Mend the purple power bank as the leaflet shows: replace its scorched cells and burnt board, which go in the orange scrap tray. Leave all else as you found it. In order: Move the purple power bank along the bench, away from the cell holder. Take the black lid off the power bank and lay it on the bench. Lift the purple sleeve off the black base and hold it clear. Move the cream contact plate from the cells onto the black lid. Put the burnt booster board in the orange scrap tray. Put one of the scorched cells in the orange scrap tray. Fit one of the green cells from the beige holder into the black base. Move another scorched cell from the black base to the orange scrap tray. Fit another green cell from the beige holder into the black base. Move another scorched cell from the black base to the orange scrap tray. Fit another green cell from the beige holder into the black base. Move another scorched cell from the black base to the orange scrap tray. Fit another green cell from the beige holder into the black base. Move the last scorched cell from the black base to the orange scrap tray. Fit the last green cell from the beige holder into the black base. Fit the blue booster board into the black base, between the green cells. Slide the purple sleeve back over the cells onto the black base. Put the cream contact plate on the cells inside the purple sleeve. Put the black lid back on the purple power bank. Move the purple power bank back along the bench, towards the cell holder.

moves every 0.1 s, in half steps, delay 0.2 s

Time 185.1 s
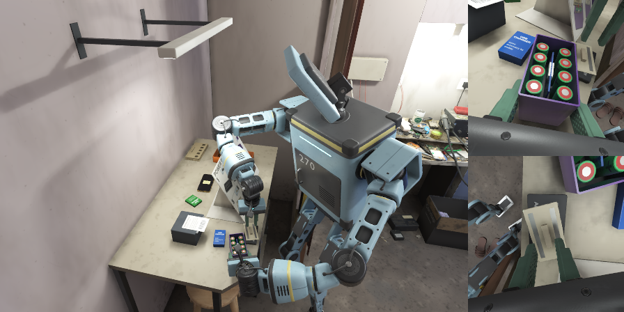C533 R516728464500600500401500488026e484643528 L503733429486550586599500516059e583680378

hold
hold
L500516500498500500500
L500502500500500500500
L500498500
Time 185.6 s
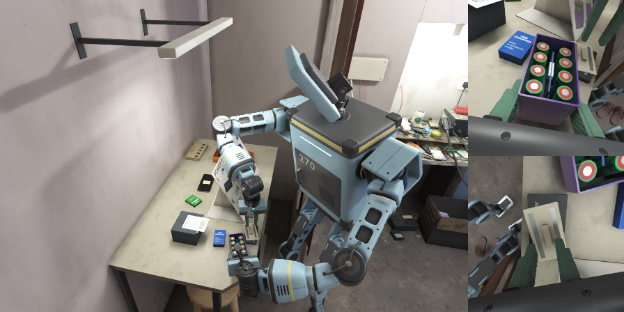C533 R516729464500600500401500488026e484643528 L503733429486550586599500516059e583681377

L500496500
hold
hold
hold
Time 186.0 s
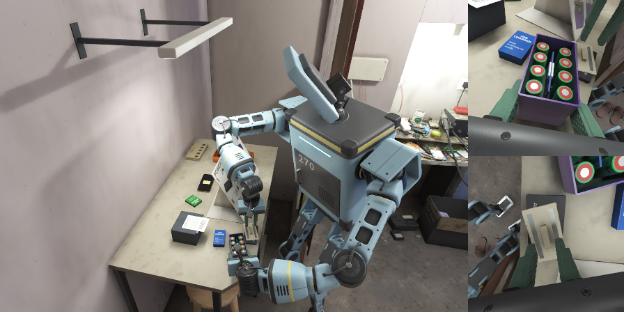C533 R515728464500600500401500488026e484643528 L503733429486550585599500516059e583681377

hold
R500524500500500500494
R500542498500498500500
R502544498
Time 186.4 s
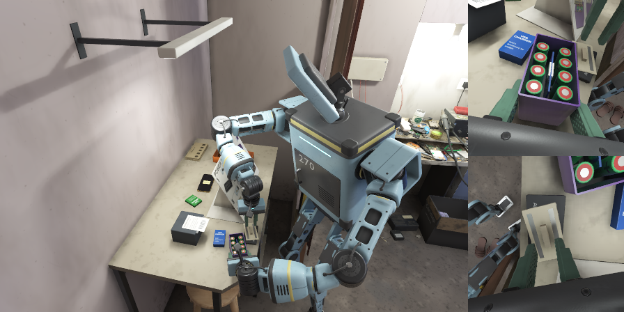C533 R515729464500600500401500488026e484644528 L503733429486551585599500516059e583680377

R500536500
R500522502
R502508500
R502502500
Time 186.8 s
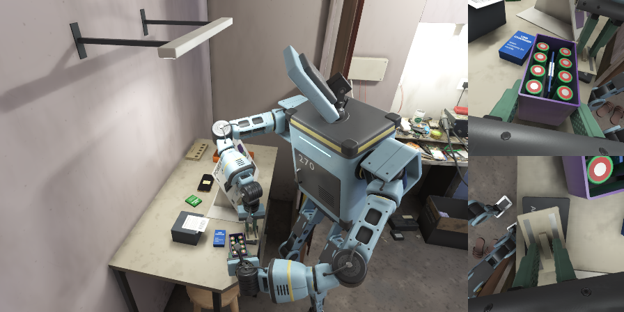C533 R515737464500600500401500488020e485649527 L503733429486551585599500516059e583680377

R502502500500500498480
R500500500
hold
hold
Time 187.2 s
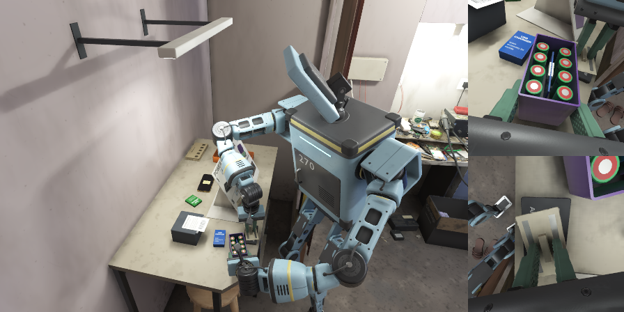C533 R515738464501600500401501487011e485649527 L503733429486551585599500516059e583680377

hold
hold
R500476502e498478498 L500500500
R500446500 L500502500
